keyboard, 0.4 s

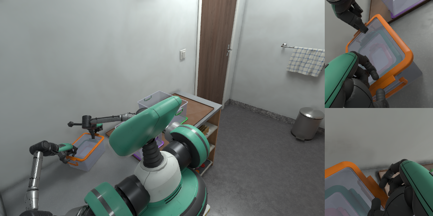R -491 759 898, -7 100 3, -6 -3 100, 12, tips 19 28 107, 18 64 108, 6 45 62, -10 43 56, -22 42 51. L -569 759 699, -6 100 5, -35 2 -93, 9, tips 18 -30 106, 18 -64 108, 6 -45 63, -10 -43 56, -22 -42 51. Base. Camera 866, -3 54 84, 100 6 0

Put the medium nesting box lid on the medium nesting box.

R> a1 r3 w1 x12 L> r3 w2 x9
